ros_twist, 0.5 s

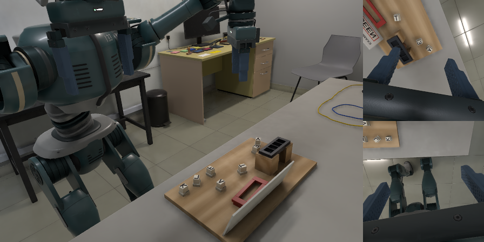R 381 -169 1154, 0 0 -100, 0 -100 0, 110. L 470 200 1076, 0 0 -100, -62 78 0, 70. Base. Camera 754 -432 1266, -56 71 -43, 81 59 -7

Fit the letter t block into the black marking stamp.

right_twist: {linear: {x: 0.000, y: 0.000, z: 0.000}, angular: {x: 0.00, y: 0.00, z: 0.00}}
right_gripper: {position: 0.110}
left_twist: {linear: {x: 0.055, y: -0.079, z: -0.099}, angular: {x: -0.02, y: 0.00, z: 1.70}}
left_gripper: {position: 0.070}
cmd_vel: {linear: {x: 0.001, y: -0.001}, angular: {z: 0.000}}
